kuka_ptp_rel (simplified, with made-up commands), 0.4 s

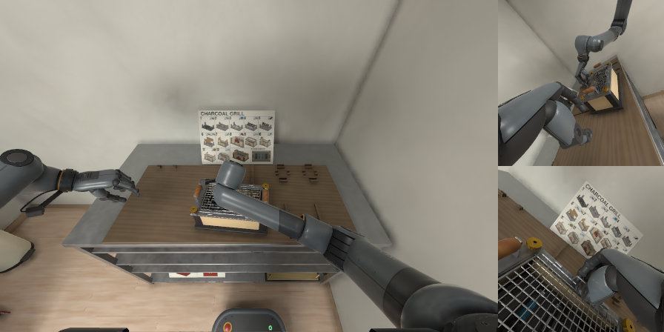R joints 39 12 -57 92 3 -84 67, 569 70 146, 4 0 -100, 100 2 4, 0, tips 17 46 120, 25 62 124, 6 59 123, -14 62 120. L joints -15 75 16 101 128 -70 -71, 454 403 231, 14 -29 -95, -39 86 -32, 20, tips 17 -21 123, 26 -71 125, 6 -44 74, -13 -41 67. Torso joints 778. Base. Head 0 45. Camera 132 0 695, 71 0 -71, 0 -100 0

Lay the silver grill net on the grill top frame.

R: PTP_REL {A1 0.03, A2 -0.02, A3 0.02, A4 -0.09, A5 0.04, A6 0.05, A7 -0.02}
R: GRIP(33.3)
R: SET_thumb({thumb_x 0.4, thumb_y -20.8, thumb_z 2.9})
R: SET_index({index_x -0.2, index_y 2.2, index_z 0.7})
R: SET_middle({middle_x 0.0, middle_y 5.8, middle_z 1.4})
R: SET_ring({ring_x 0.5, ring_y 2.6, ring_z 0.0})
L: PTP_REL {A1 0.14, A2 0.01, A3 -0.13, A4 -0.07, A5 -0.02, A6 -0.01, A7 0.02}
L: GRIP(19.9)
